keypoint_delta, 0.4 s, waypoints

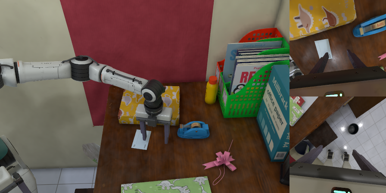R -423 735 328, 0 100 0, -71 0 -71, 128. L -11 878 700, 0 100 0, 97 0 -23, 79. Camera 920, -4 68 73, 100 6 0

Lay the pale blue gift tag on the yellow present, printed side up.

R500500500 L436510506501501498501501498
